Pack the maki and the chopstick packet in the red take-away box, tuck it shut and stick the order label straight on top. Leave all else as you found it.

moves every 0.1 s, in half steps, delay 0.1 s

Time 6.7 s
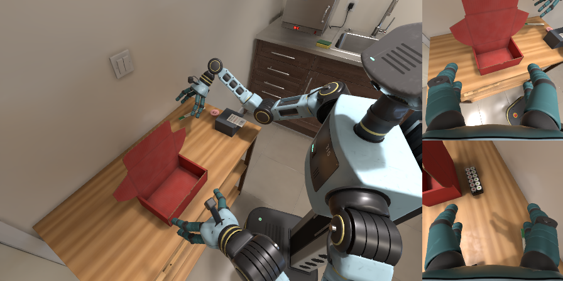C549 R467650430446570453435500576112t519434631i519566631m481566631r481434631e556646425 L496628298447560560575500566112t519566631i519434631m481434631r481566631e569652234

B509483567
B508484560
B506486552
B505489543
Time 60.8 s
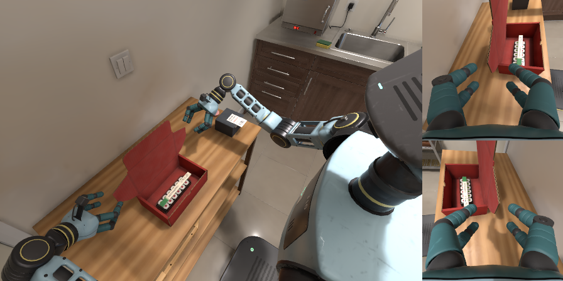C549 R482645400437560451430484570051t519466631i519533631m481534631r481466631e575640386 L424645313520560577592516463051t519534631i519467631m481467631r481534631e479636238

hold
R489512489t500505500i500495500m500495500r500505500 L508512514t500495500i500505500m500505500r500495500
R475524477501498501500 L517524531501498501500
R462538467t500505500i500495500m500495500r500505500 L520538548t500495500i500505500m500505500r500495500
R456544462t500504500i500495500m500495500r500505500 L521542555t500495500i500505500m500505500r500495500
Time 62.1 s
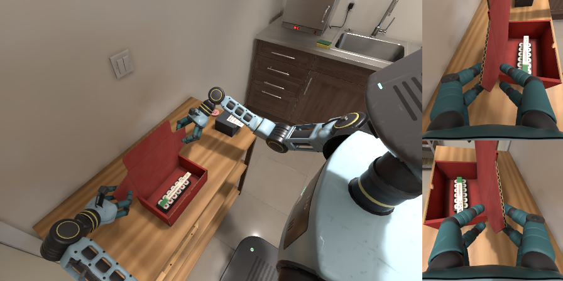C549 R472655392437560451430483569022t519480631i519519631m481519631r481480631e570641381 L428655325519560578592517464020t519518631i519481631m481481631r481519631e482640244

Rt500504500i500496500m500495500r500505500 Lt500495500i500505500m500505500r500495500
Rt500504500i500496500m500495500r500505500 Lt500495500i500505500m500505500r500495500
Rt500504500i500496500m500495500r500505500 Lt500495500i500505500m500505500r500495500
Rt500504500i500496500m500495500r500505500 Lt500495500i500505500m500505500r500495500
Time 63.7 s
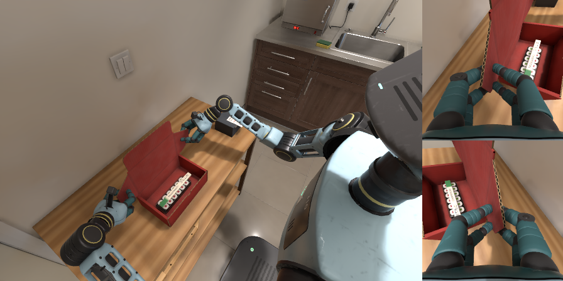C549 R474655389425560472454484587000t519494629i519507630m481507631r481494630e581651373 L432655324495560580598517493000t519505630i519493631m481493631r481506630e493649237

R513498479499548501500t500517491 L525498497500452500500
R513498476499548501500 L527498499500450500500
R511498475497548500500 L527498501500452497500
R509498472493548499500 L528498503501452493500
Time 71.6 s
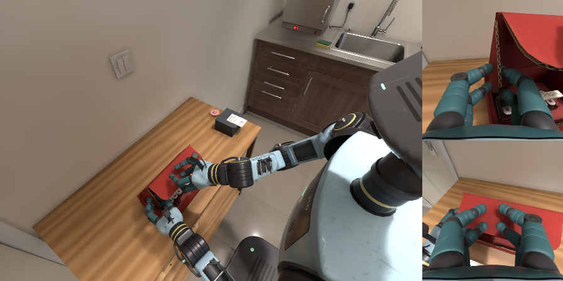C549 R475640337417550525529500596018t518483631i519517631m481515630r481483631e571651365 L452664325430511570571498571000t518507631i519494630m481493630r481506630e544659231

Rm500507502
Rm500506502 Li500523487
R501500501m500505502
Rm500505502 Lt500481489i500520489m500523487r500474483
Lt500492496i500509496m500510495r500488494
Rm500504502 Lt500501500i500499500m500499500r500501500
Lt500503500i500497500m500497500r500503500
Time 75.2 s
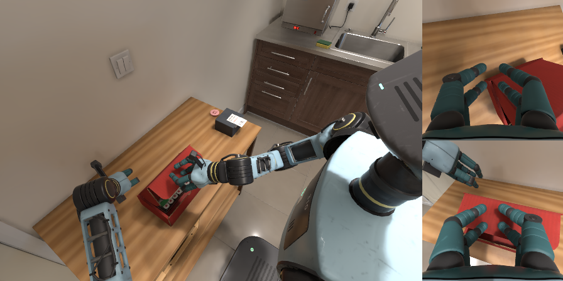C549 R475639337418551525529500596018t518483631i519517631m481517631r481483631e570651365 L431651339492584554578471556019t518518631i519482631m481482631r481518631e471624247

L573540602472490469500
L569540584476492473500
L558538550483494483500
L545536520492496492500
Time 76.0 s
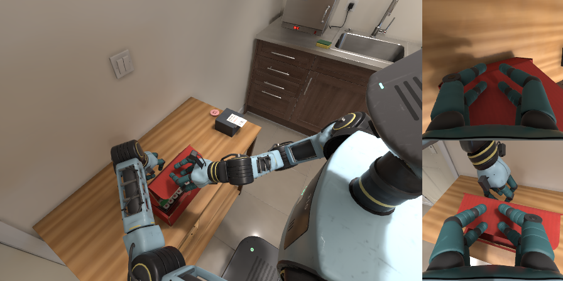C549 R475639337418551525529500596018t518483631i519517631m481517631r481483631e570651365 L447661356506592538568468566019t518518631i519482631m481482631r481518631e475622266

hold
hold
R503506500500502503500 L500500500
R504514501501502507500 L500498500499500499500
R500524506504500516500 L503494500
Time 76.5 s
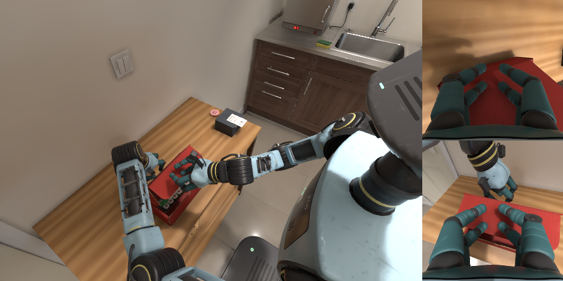C549 R475639337418551525530500596018t518483631i519517631m481517631r481483631e571651365 L447662356506592538568468566019t518518631i519482631m481482631r481518631e475622266

R496534510508498525500 L507488496500500500500
R494542508510494535500m500501500 L513484493504502504500
R499550507511490540500m500502500e571506534 L520480489506504508500
R503552503510486538500e573504534 L527478484508504511500
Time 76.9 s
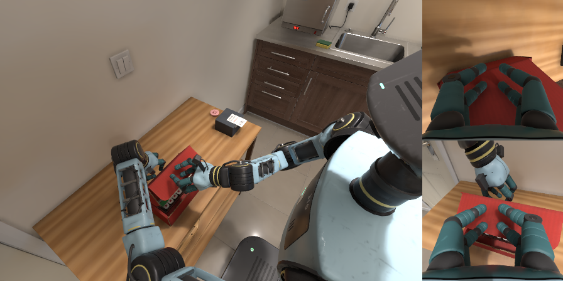C549 R474644338411538527529500596018t518483631i519517631m481515630r481483631e580653368 L448660355506592539568468566019t518518631i519482631m481482631r481518631e474623264

R508552500508484537500m500504501e574508520 L531478480508504514500
R510548499507484533500e568512503 L533482479508506514500
R510542496506486525500m500505502e559512492 L531484480507506513500
R507528496 L523490486506504508500m500500499
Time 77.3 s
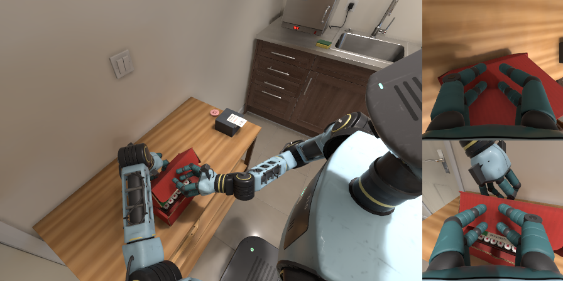C549 R475651338404519521521500598018t518483631i519517631m481515630r481483631e591655370 L452656353499590543572471563019t518518631i519482631m481482631r481518631e473626257

Rm500505502
R501508499m500505502
Rm500505502 Lr500501501
Lr500502501
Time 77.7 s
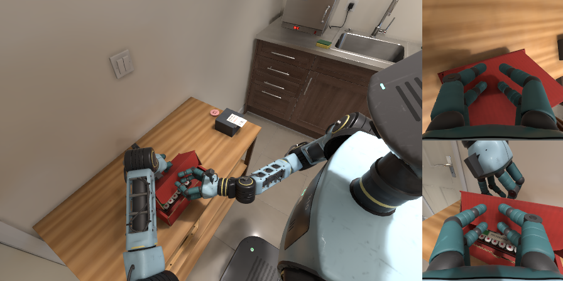C549 R476654338403514518518500598018t518483631i519517631m481516631r481483631e593655369 L454655352497589545574471561019t518518631i519482631m481482631r481517631e473627255

hold
L504500499
R501508501500500503500 L508500494501502504500
R504518499501498504500m500505501e517508486 L517500489504504510500
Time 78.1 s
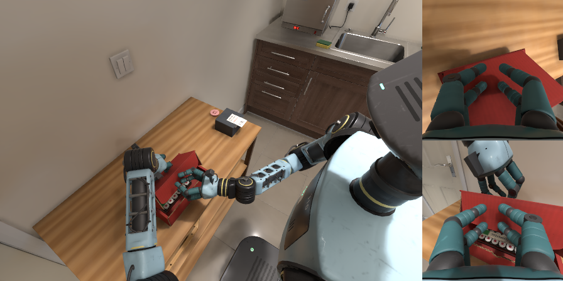C549 R476654338403514518518500598018t518483631i519517631m481517631r481483631e593655369 L454655351497589545574472561019t518518631i519482631m481482631r481517631e473627255

R511530494501496507500e531512472 L528500483508506517500
R516538490e541516462 L540500477511508520500r500502500
R520544489501494504500e545514458 L544504473513508524500
R523546489e545514455 L545510472513510524500
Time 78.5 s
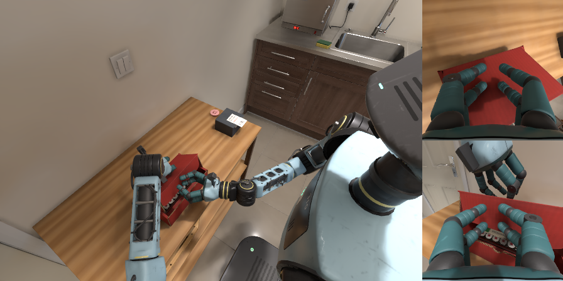C549 R478659336402511516516500599017t518483631i519516631m481517631r481483631e599657364 L458655348490586550578476557019t518518631i519482631m481482631r481518631e474630248

R527540493501494501500e547510459 L542520477507510524500
R530530501i500502501m500504502e550506465 L537528480503510523500
R534516511e552500470 L530536487494508520500r500503501
R538504521e554496477 L523540492490508518500m500500501
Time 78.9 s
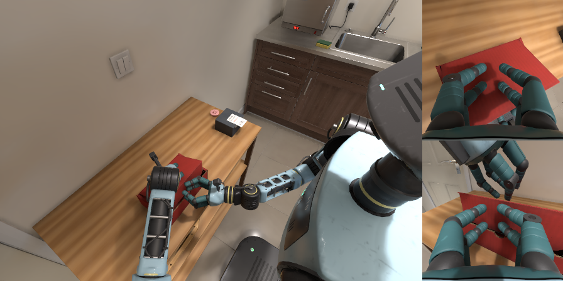C549 R482665336401511513513500599016t518483631i519515630m481517631r481483631e607658358 L463658345481582554584485553019t518518631i519482631m481482631r481517631e476632242

R541498527500500497500i500504501e554492486 L517540497487506516500
R542492528500500494500i500502500e552490493 L513536499487506513500
R545492523500500492500e551486497 L508528500490504510500
R548490517499500490500i500499500m500500499e547484507 L506522500492502508500
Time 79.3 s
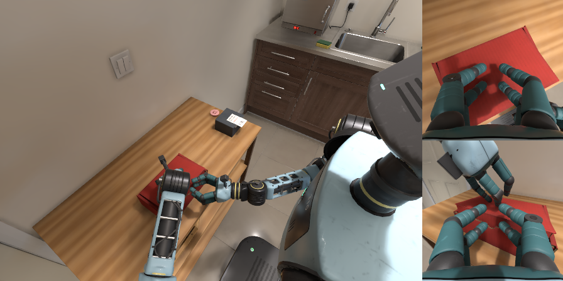C549 R489664340402513513513500599019t518483631i519518631m481520633r481483631e616657356 L465664345476584549586495551019t518518631i519482631m481482631r481518631e476633243

R545490514499500490500m500497498 L504516499494500506500
R540490511500500492500 L503514500496500504500
R527492510500502494500 L503514500496500504500
R516496504m500499500 L503518500496500504500
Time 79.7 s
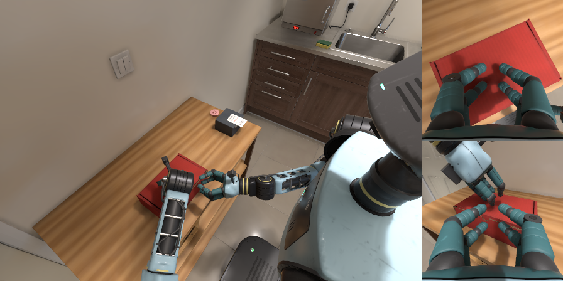C549 R496663342403518513513500599018t518483631i519517631m481518631r481483631e622654359 L466667345474585546586499550019t518518631i519482631m481482631r481519631e477634244

L503514500
R503500500500500500500
Lm500500499r500499500
L501504499
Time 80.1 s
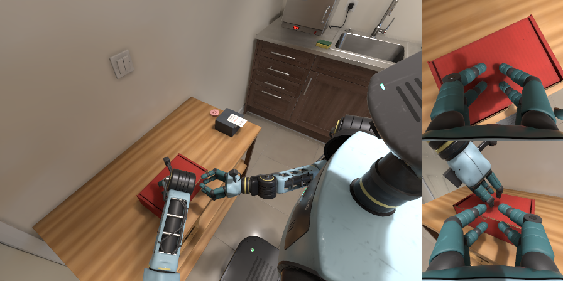C549 R496663342403519513513500599018t518483631i519517631m481517631r481483631e622654359 L466668345473585545586501551019t518518631i519482631m481482631r481519631e477634245

hold
hold
R514512514501500499500t500494500i500506500m500506500r500494500 L500480497m500500501
R531526534504498496500e540480500 L494460497
R551544562508498492500e559468506 L465446499493494496500r500499500
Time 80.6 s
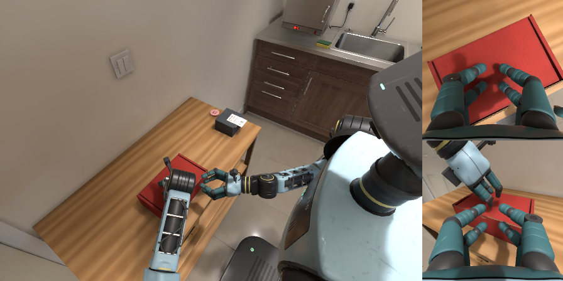C549 R498665344403520513513499599026t518478631i519521631m481521631r481479631e625653360 L466666345473585545586500551019t518518631i519482631m481482631r481519631e477634245

R564554584514496486500m500502500e565456520 L432450497486486491500
R566556600521494482500e557442554 L401460494479480487500
R565550613525492477500e544428583 L387470494476478484500
R564540617531492475500e532414603 L397478493477480486500
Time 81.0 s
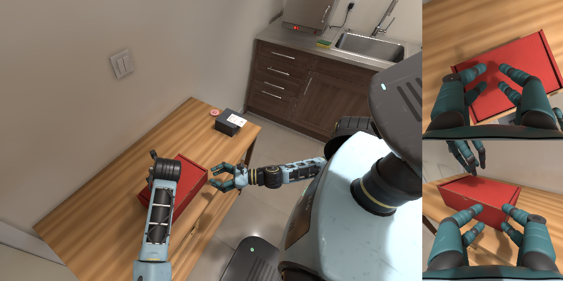C549 R508674359404527512509489599030t518477631i519523631m481523631r481477631e634644366 L453660344475590534582501558019t518518631i519482631m481482631r481518631e473628251

R565528619534492472500e525400608 L419482496483484489500
R568518616537492469500 L453488496490490493500
R571510616538492470500
R572506612538492470500e515384572 L493496496
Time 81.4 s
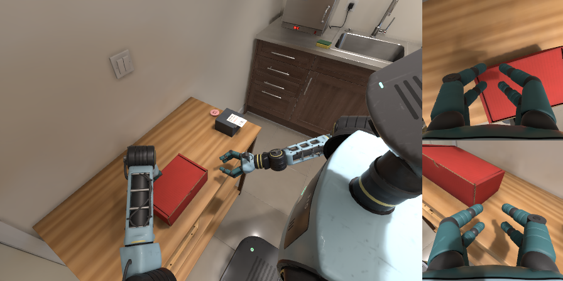C549 R519678378409540513500469595030t518477631i519523631m481523631r481477631e639627383 L442658344478594526577501563019t518518631i519482631m481482631r481518631e472623257

R572500609540490472500e514386557
R572496603540490472500e514398537
R569494598541490473500e521416516
R565492591538492476500e531444492
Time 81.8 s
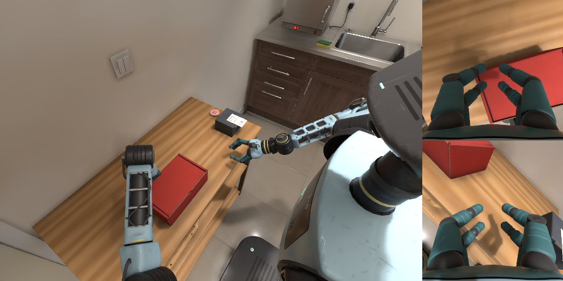C549 R531678395415550517488451586030t518477631i519523631m481523631r481477631e642610389 L442658343478594525577501564019t518518631i519482631m481482631r481518631e472623257

R561492584537492477500e540480466
R561490581537494477500e550506445
R559488579538492479500e550524434
R561486578540492480500e541526436
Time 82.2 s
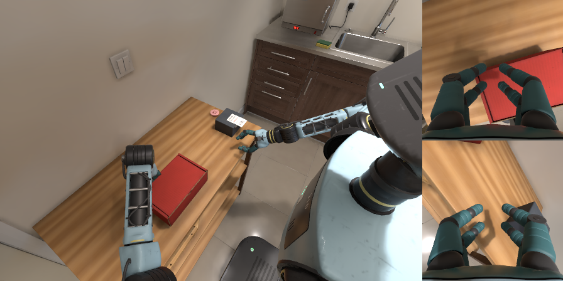C549 R540677409421557524477437574030t518477631i519523631m481523631r481477631e649608383 L442658343478594525577501564019t518518631i519482631m481482631r481518631e472623257

R558486575542490480500e531524446
R551488571542490480500e521518459
R545490568544490479500e514514472
R537492562544490479500e507516479
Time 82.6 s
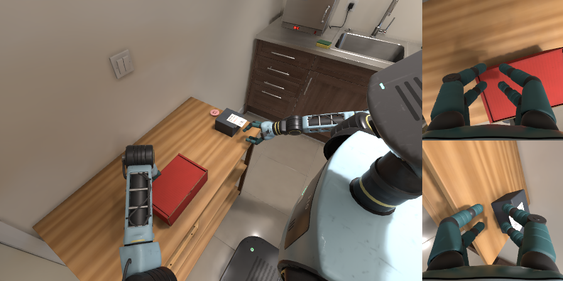C549 R549676421426558533466425557030t518477631i519523631m481523631r481477631e653610375 L442658343478594525577501564019t518518631i519482631m481482631r481518631e472623257

R527494555544490482500e503526480
R517494545541490484500e500532480
R507498533535492487500e496538482
R501498521527494490500e496534484
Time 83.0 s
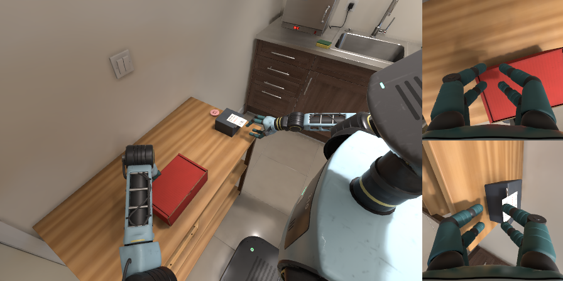C549 R552675430429557542456418537030t518477631i519523631m481523631r481477631e654614373 L442658343478594525577501564019t518518631i519482631m481482631r481518631e472623257

hold
hold
hold
hold
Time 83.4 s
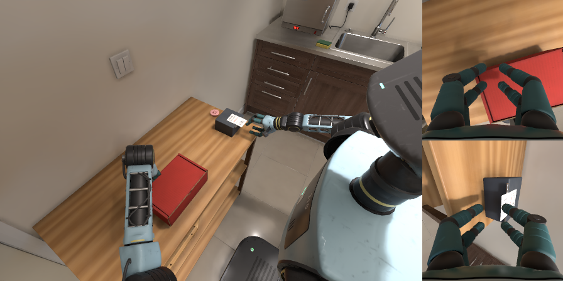C549 R552675431430556545453417530030t518477631i519523631m481523631r481477631e653617371 L442658343478594525577501564019t518518631i519482631m481482631r481518631e472623257

hold
hold
L499500496
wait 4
R487498507
R473498516
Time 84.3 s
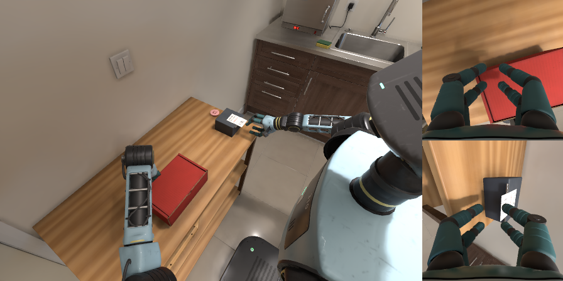C549 R552675431430556545453417530030t518477631i519523631m481523631r481477631e653617371 L442658343478594525577501564019t518518631i519482631m481482631r481518631e472623256

R462498521
R459498524
R462498521
R467498518
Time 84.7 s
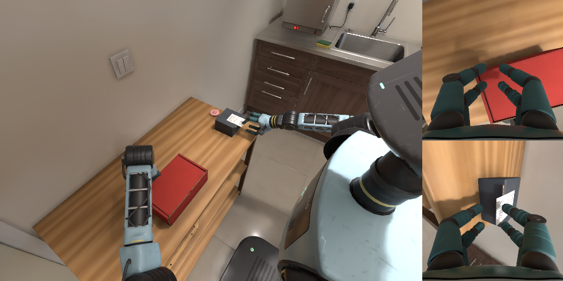C549 R546675435430556544453417530030t518477631i519523631m481523631r481477631e648620377 L442658343478594525577501564019t518518631i519482631m481482631r481518631e472623256

R479496513
hold
hold
R500498497
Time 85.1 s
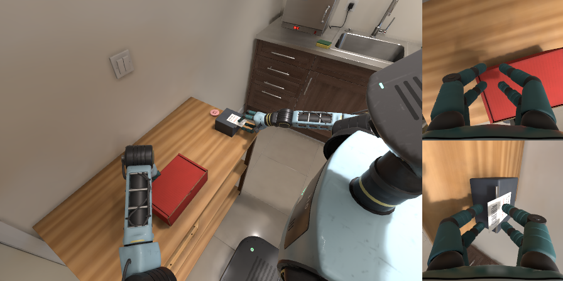C549 R543675437430556545453417530030t518477631i519523631m481523631r481477631e646621379 L442658343478594525577501564019t518518631i519482631m481482631r481518631e472623256

hold
hold
Rt500504500i500495500m500495500r500505500
hold
Rt500504500i500495500m500495500r500505500
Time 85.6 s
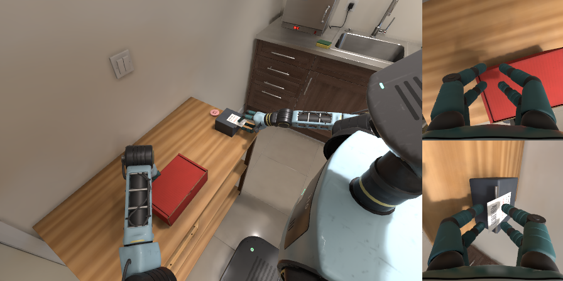C549 R543675437430556545453417530024t518480631i519520631m481520631r481480631e646621379 L442658343478594525577501564019t518518631i519482631m481482631r481518631e472623256

Rt500504500i500495500m500495500r500505500
Rt500504500i500495500m500495500r500505500
Rt500504500i500495500m500495500r500505500
Rt500504500i500495500m500495500r500505500
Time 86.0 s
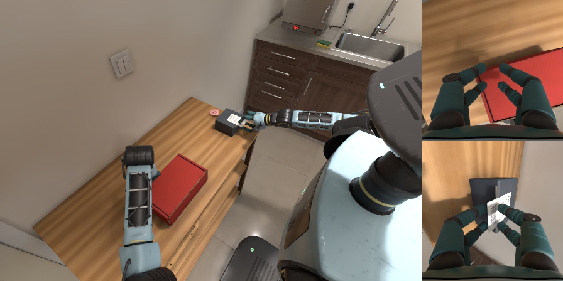C549 R543675437430556545453417530014t518484631i519514631m481514631r481486631e646621379 L442658343478594525577501564019t518518631i519482631m481482631r481518631e472623256

Rt500504500i500495500m500495500r500505500
Rt500504500i500495500m500495500r500505500
Rt500504500i500495500m500495500r500505500
Rt500504500i500495500m500495500r500505500
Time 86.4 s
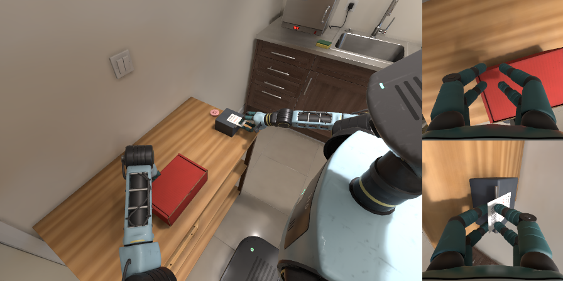C549 R543675437430556545453417530004t518489631i519509631m481509631r481491631e646621379 L442658343478594525577501564019t518518631i519482631m481482631r481518631e472623256

Rt500504501i500499500m500499500r500501500
Rt500504500
Rt500501499i500494498m500494498r500506498
Rt500504497i500487494m500487494r500512495
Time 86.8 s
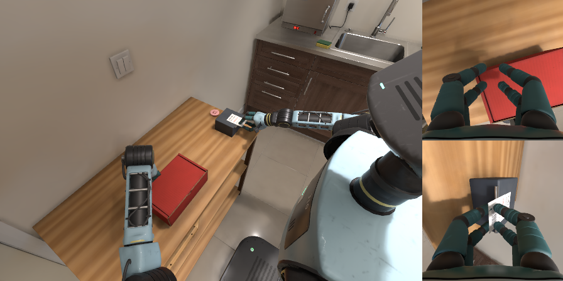C549 R543675437430556545453417530001t518492631i519509632m481509632r481492631e646621379 L442658343478594525577501564019t518518631i519482631m481482631r481518631e472623256

Rt500508495i500481491m500481491r500517492
Ri500482491m500482491
Rr500516492
hold
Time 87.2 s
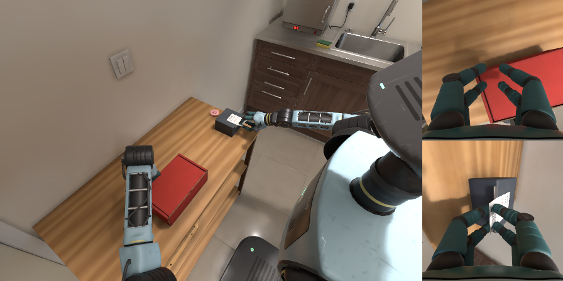C549 R543675437430555545453417530000t518493630i519507631m481507631r481494631e646621379 L442658343478594525577501564019t518518631i519482631m481482631r481518631e472623256

hold
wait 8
R501492496
R501474496
R493458490
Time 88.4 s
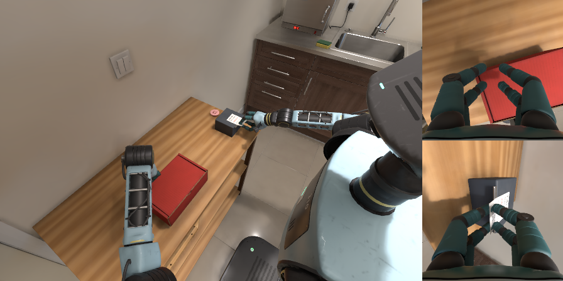C549 R542674438430556545453417530000t518494629i519506631m481506631r481494631e646620379 L441658343478594525577501564019t518518631i519482631m481482631r481518631e472623256

R479448476 L501498496
R455448455
R425460433
R403470416
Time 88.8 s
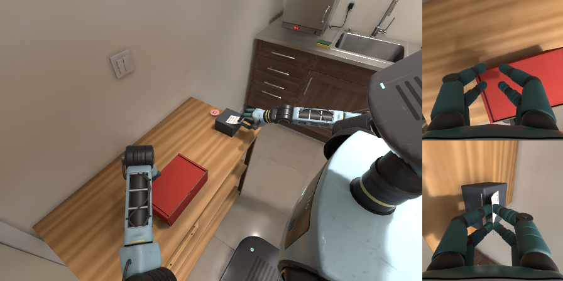C549 R537666432430556545453417531000t518493629i519505631m481506631r481495630e645622379 L442658343478594526577501564019t518518631i519482631m481482631r481518631e472623256

R393478407500502500500
R391480399e418574514
R393482395500500500500e407576508
R395480392
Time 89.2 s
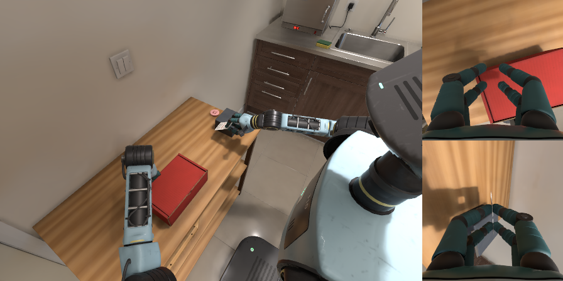C549 R519664417431556546453417531000t518493629i519505631m481506631r481495630e633635381 L441658343478594525577501564019t518518631i519482631m481482631r481518631e472623256

R398478390499498499500
R401474387
R404468384
R408464383
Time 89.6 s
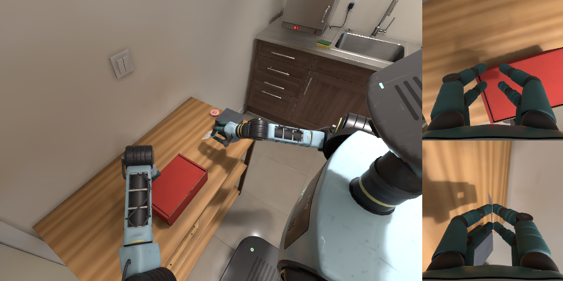C549 R503660400432557545452418531000t518493629i519505631m481506631r481495630e615647378 L441658343478594525577501564019t518518631i519482631m481482631r481518631e472623256

R414462380
R417466377
R421474375499500499500
R422484371e384520440
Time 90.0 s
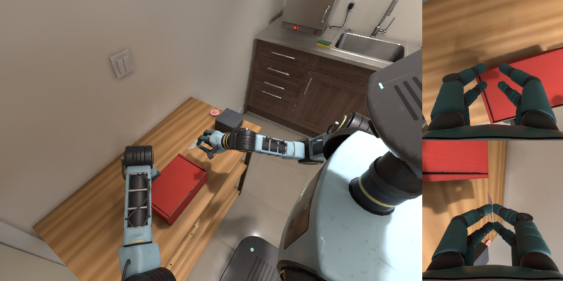C549 R489655381432557545452418531000t518493629i519505631m481506631r481495630e595654370 L441658343478594525577501564019t518518631i519482631m481482631r481518631e472623256

R425492371e393510438
R427502370e404504435
R429510370499498499500e412500429
R438516381e427496432
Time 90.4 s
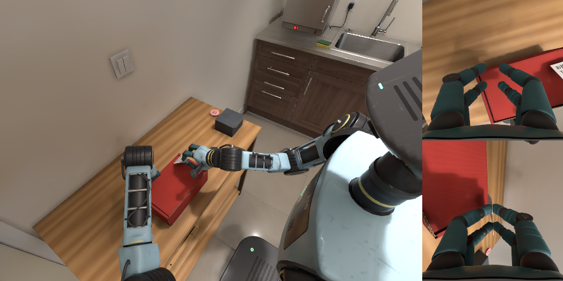C549 R476655361433558545451419532000t518493629i519505631m481506631r481495630e578656359 L441658343478594525577501564019t518518631i519482631m481482631r481518631e472623256

R449518398e441494441
R465514428e462494459
R482510459
hold
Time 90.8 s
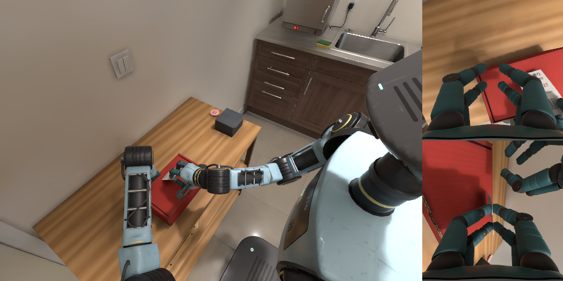C549 R469657347433559545451419532000t518493629i519505631m481506631r481495630e570655351 L441658343478594526577501564019t518518631i519482631m481482631r481518631e472623256

hold
hold
hold
Rt500506498m500483491
hold
